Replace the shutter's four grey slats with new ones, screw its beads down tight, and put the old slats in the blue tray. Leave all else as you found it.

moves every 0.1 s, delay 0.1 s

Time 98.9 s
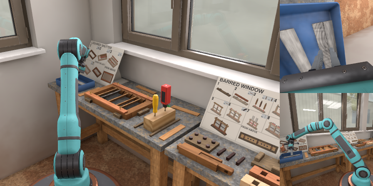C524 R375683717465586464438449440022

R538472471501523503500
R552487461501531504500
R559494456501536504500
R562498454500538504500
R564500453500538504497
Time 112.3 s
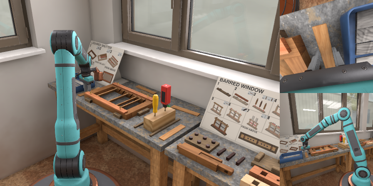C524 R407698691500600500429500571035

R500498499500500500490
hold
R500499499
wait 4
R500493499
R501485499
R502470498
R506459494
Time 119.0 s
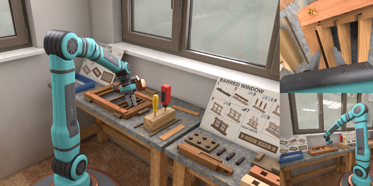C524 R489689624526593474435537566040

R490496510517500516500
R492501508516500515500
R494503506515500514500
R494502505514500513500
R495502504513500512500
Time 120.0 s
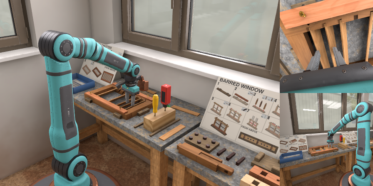C524 R485689629495600505430493571040

hold
R499493499
R500485498
R501471493
R503458485500500500505
R505446475
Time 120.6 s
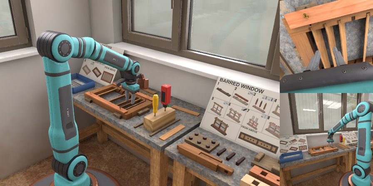C524 R485684628495600505430493571040

R507438466500500500507
R510435460
R513436456499500499509
R519440452
R525446448
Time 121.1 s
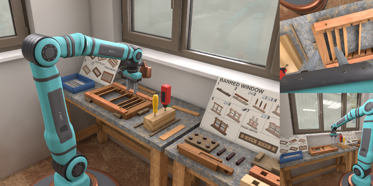C524 R490657612495600506430493571049

R534456445498500499500
R542466443
R549477443498499498500
R553486442498499498500
R555492442
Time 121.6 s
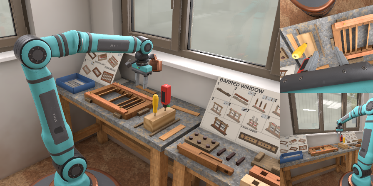C524 R507644590497600504429495571049

R557495442497500498500
R558497443
R558501444497500498500
R555512446498499498500
R551526450498499498500
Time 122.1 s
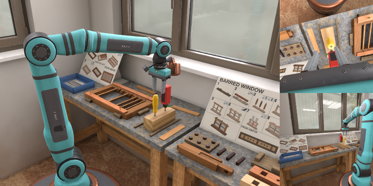C524 R527643570498600502429497571049

R541545459
R529560470
R516571482
R508576491499500499500
R502572496
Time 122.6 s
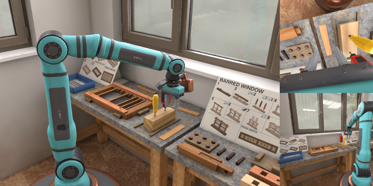C524 R541663557499600501429499570049

R500564498
R499548499
R499533499
R499518499
hold
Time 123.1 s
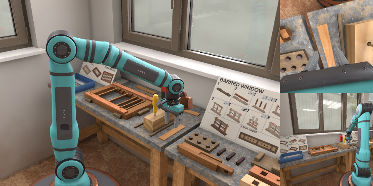C524 R542686556500600500429500570049

hold
hold
R499499500
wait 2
R500503501
R501510502
R503523504
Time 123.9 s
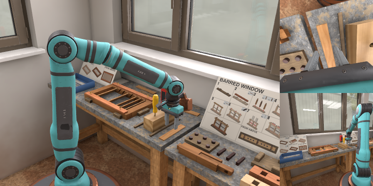C524 R542687556500600500429500570049

R504532505
R503529504
R501519502
hold
hold
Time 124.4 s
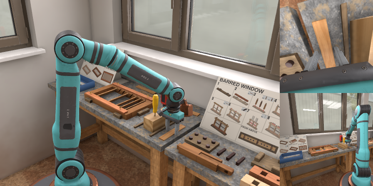C524 R543697558500600500429500570049

hold
R499499499500500500460
R499499499500500500460
R499499499500500500460
R499499499500500500490
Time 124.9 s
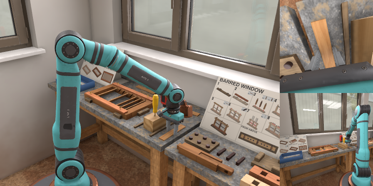C524 R543698558500600500429500570035

R499499499500500500490
R499499499500500500490
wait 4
R500493500
R500484500
R499468500
R499454499
R499439499
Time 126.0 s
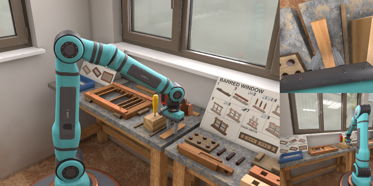C524 R543694558500600500429500570035

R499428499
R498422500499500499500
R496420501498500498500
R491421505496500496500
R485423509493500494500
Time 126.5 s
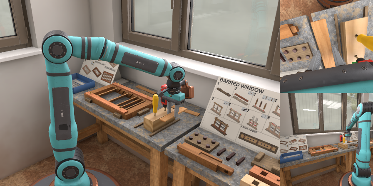C524 R543667558501600499429501570035

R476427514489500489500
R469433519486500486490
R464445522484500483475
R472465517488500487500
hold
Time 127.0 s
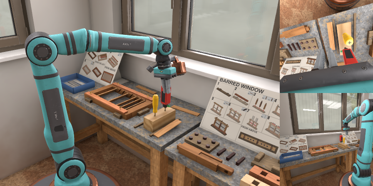C524 R534638564515598485430522569001

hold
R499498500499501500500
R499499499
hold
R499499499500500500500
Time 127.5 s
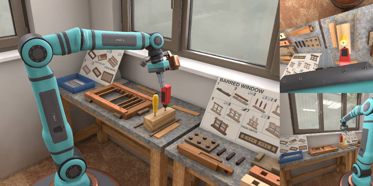C524 R530634567521595478433530567000

R499501499501500500500
R501507499503500502500
R502518499506500505500
R506535498510500510500
R508551497515500515500
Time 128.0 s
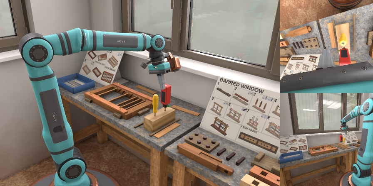C524 R531638567518597482432526568000

R511564497519500519500
R512573497521500521500
R512577497521500520500
R510577497518500517500
R507573498514501512500
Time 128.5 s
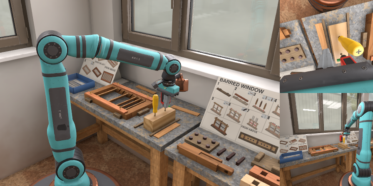C524 R536668566490599509430486570000

R504563498509501507500
R501547499
R499530499502500501500
R499515500
hold
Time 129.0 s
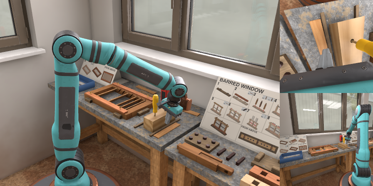C524 R537687566483597517431476569000

hold
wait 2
R499502499
R499507499
R500514500
R500519500
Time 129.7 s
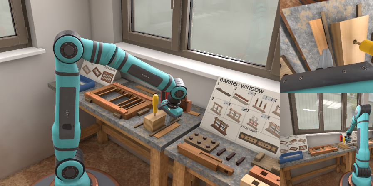C524 R537689565483597517431476569000

R500519500
R499515499
R501509497
R504504494
R509501489
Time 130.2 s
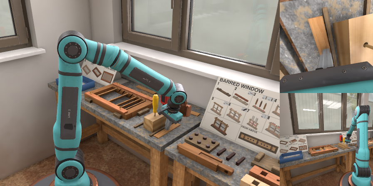C524 R537695566483597517431476569000

R513502486
R513502486
R510502488
hold
R502501496
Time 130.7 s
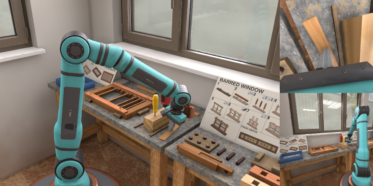C524 R542695561483597517431476569000

R500496498
R499490498499501499500
R497483496496501496500
R495478494492500493500
R493478492489500489500
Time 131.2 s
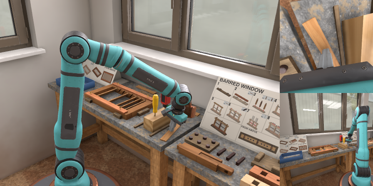C524 R542694560484597516432477569000

R493482491488500488500
R493486492489500489500
R495490493492500492540
R496494496495500495540
R498497498498500498540
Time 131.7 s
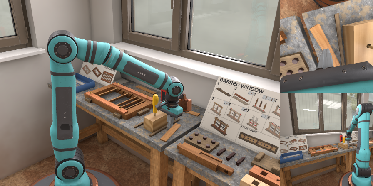C524 R540687557499600501430498571015

R499498499499500499525
hold
hold
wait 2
R501503500500498500500
R503510501500496500500
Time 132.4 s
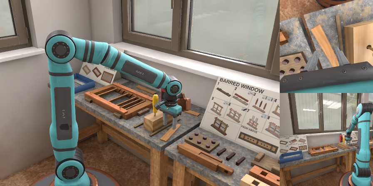C524 R540687557500600500430500571050

R505523502500493500500
R506532503500492500500
R505529502500493500500
R503520501
hold
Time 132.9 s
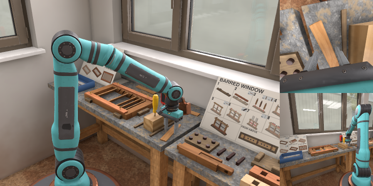C524 R542695558500600499424500565050

hold
hold
R499499500501500500460
R499499500500500500460
R499499500500500500460
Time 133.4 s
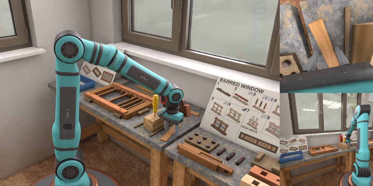C524 R542698558500600500423500564044

R499499499500500500490
R499499499500500500490
R499499499500500500490
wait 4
R499493500
R499484500
R499469499
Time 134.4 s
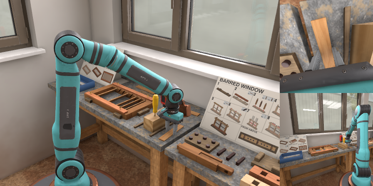C524 R542697558500600500423500564035

R499454499
R499439499
R499428500
R498422500500500499500
R496420501499501499500
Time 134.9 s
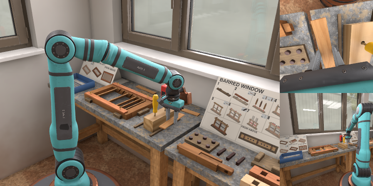C524 R542676558500600500423500564035

R492421504497501496500
R486423508494501493500
R477428514489501489500
R468433519486502485500
R462443524483503482500
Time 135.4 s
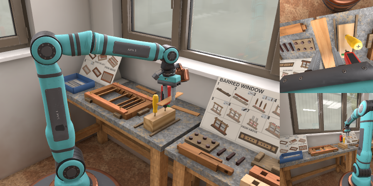C524 R537646561509599492425512565035

R458453527482503480500
R457465531482503480500
R457475535483502481500
R457485540484502483500
R456497547486502486500
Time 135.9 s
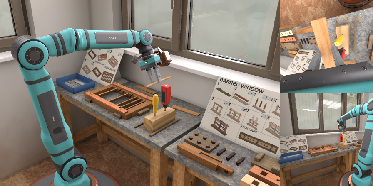C524 R521630573534588468435547560035

R457509553489502488500
R458521557492501491500
R461529558494501493500
R462534558495501495500
R463536558495501496500
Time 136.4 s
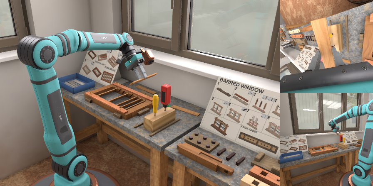C524 R504635595546577455445564553035

R464537558496501496500
R464537558496501496500
R464537558496501496500
R464537558495501496500
R464538559495501496500
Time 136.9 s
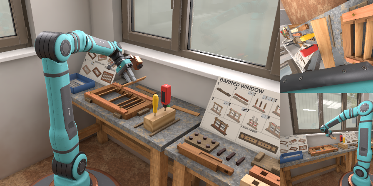C524 R490650618551570450450571550035

R465541556496501496500
R469548549497501497500
R476554538497501498500
R484558524
R491554513
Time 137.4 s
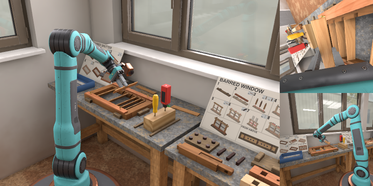C524 R477668639554564446455577546035

R494542506
R495527503
R496514502
hold
hold
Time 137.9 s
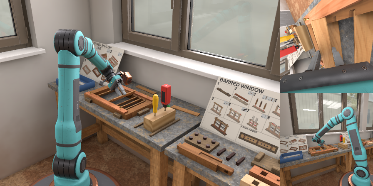C524 R475682642554564445455577546035

hold
hold
R500503502
R499507505501499500500
R498510507
R496511507
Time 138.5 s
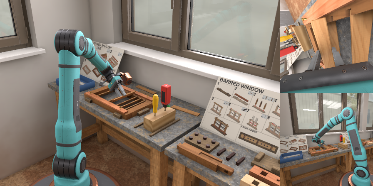C524 R475684643554564446455577546035

R495510506
R494508506
R496507504
hold
hold
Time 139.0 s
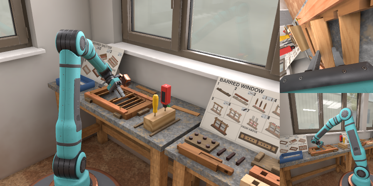C524 R473688645554564446455576546035

hold
R500499499500500500510
R500499498501500501505
R500501499505500505500
R499504500510500509500
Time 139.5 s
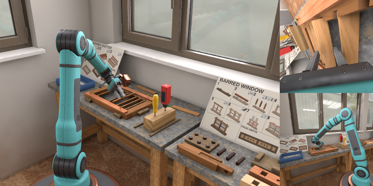C524 R473688645554565446454576546040

R498506501513500513500
R498506501515500514500
R498506501515500514500
R499504501515500514500
R499499501515500514500
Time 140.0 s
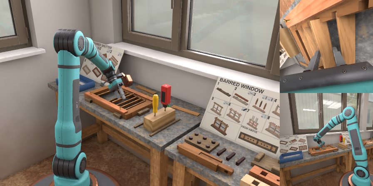C524 R472691646541582459442558558040

R498494502515500515500
R492488507516500516500
R488485511517500516500
R487489512517500516500
R490495510517500516500
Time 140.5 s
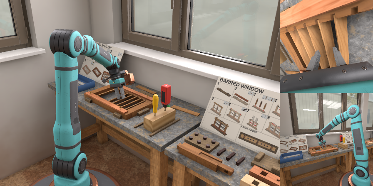C524 R470688648522595478433531567040

R492501508516500515500
R494503507515500514500
R494503505514500513500
R495502504513500512500
R497500502510500509500
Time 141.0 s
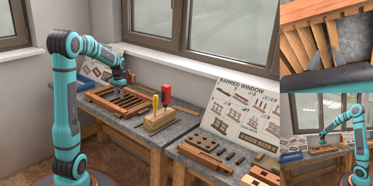C524 R466689652500600500429500571040

hold
R499499500
hold
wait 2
R500493499
R502487498500501500500
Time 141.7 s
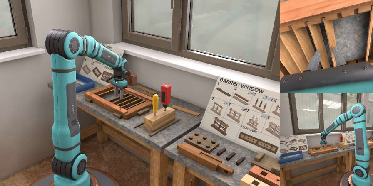C524 R466689652495600505430493571040

R512479495500506500500
R526475492499511500504
R544477487499519500500
R559480483499524500500
R568484480498528500500
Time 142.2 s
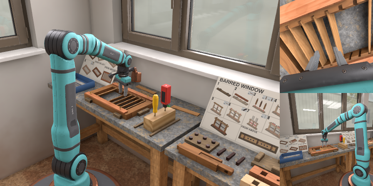C524 R478680649496600505443493582044

R573485479498530500504
R574487478498531499500
R574489477498531499500
R574493477498531499500
R575497477498531499500
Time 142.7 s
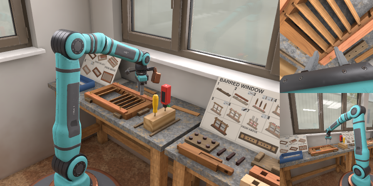C524 R507676641497600504482495598048

R575502478498531499500
R574506478498531499503
R573511478498531499500
R573515478498530499500
R572517478498530500500
